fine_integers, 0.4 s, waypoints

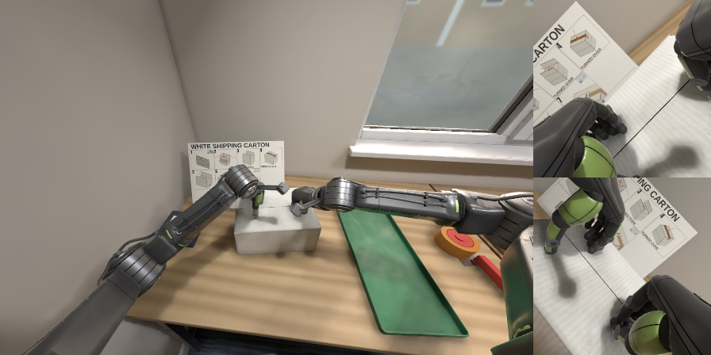R 503 -148 149, 10 3 -99, 94 32 11, 0, tips 16 44 123, 21 52 126, 4 49 124, -12 51 121, -27 53 110. L 539 -12 149, -2 0 -100, -97 23 2, 58, tips 15 -8 124, 20 -78 125, 4 -85 124, -12 -86 122, -28 -88 109. Base. Head -5 38. Camera 103 -7 618, 79 -6 -61, -8 -100 0
50292,-14766,14858,17835,25013,1299,0,1571,4412,12296,2142,5246,12606,396,4875,12433,-1221,5065,12122,-2722,5298,10953,53915,-1241,14886,19337,-24534,-222,5843,1463,-786,12438,2012,-7793,12466,415,-8466,12431,-1238,-8551,12175,-2755,-8773,10927,0,0,0,-817,6595

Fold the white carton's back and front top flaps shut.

50463,-15031,15691,17902,25037,1182,9600,1662,-2834,11322,2332,12463,11229,163,12429,11350,-1473,12154,11205,-3072,12027,8920,54047,-1331,13725,19388,-24576,-41,6986,1469,-799,12441,2242,-9558,12512,416,-9005,12612,-1234,-8572,12176,-2754,-8768,10929,46,31,-1,-979,6595
